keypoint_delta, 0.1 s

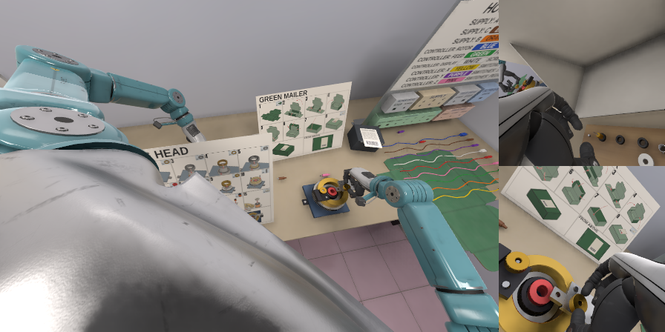R 367 574 260, 1 100 0, -1 0 100, 10, tips 15 29 107, 18 65 108, 6 43 69. L -201 568 415, 0 100 0, -75 0 66, 11, tips 17 -28 107, 18 -66 107, 6 -44 74. Base. Head 39 58. Camera 674, 0 85 53, 100 0 0

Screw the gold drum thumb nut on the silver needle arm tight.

R501500500508500497490500504t500498500i499499500m500500502 L500500500497500503504500497t500500500i500500500m499500500 B500500500
